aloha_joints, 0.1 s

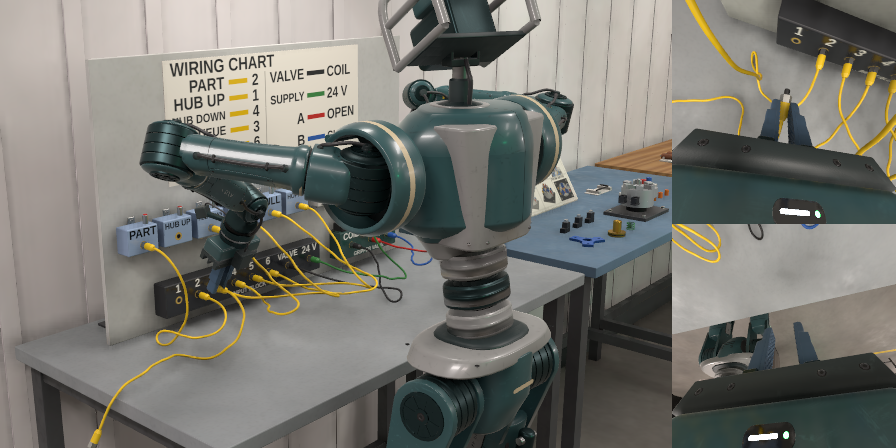R joints 95 75 -83 125 -70 108 -127, 299 -307 277, -26 0 -97, 1 -100 0, 28. L joints 102 37 -125 113 -123 59 -87, 493 165 129, 45 3 -89, 7 -100 0, 12. Torso joints 493. Base. Camera -870 1281 723, 66 -71 -26, -73 -68 -1
[1.773, 0.650, -2.173, 1.969, -2.149, 1.029, -1.521, 0.11, 1.660, 1.304, -1.455, 2.176, -1.221, 1.886, -2.215, 0.25, 0.493, 0.000, 0.000, 0.000]

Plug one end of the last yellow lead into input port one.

[1.703, 0.578, -2.161, 1.714, -2.069, 0.889, -1.735, 0.00, 1.661, 1.305, -1.455, 2.177, -1.221, 1.886, -2.215, 0.25, 0.493, 0.000, 0.000, 0.000]
